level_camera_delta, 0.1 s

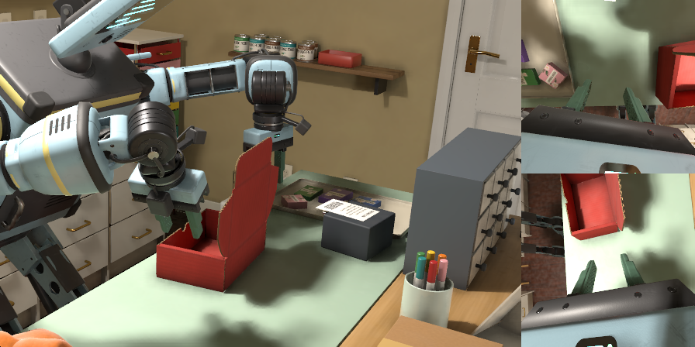R -100 463 1130, 18 87 47, 94 -1 -35, 44. L 49 516 1554, 6 100 0, -68 4 -73, 58. Base. Camera 622, 2 31 95, 100 -6 0

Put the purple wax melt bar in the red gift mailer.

R504498494503500499500 L526505526500472501500 B500500500
